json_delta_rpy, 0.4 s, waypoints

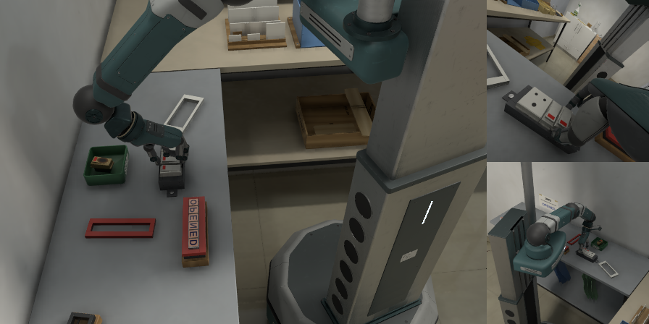R 162 489 49, 12 -6 -99, -33 -94 1, 25, tips 15 19 124, 15 73 125, 6 45 63. Base. Camera -585 604 779, 65 -26 -71, -39 -92 -2

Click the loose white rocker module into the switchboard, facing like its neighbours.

{"arm": {"position": {"x": 0.2, "y": 1.6, "z": -20.4}, "rotation": {"roll": 0.0, "pitch": 0.1, "yaw": 0.0}, "grip": 0.10, "thumb": {"thumb_x": 4.2, "thumb_y": 41.7, "thumb_z": -15.0}, "index": {"index_x": 6.8, "index_y": -39.9, "index_z": -17.1}, "middle": {"middle_x": 0.0, "middle_y": 0.0, "middle_z": -0.5}}}
